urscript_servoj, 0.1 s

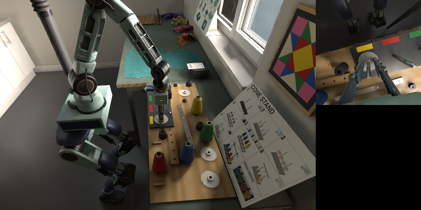R joints -29 23 -41 129 25 37 -30, 385 -45 51, -2 0 -100, 0 100 0, 37. Torso joints 277. Base. Camera 352 -696 727, 2 74 -67, 100 -6 -3
servoj([-0.5135, 0.3933, -0.7214, 2.2511, 0.4308, 0.6522, -0.5215])
rq_move(187)
set_torso([0.277])
set_base([0.000, 0.000, 0.0000])

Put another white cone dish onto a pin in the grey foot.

servoj([-0.5259, 0.3781, -0.7347, 2.2486, 0.4130, 0.6663, -0.5068])
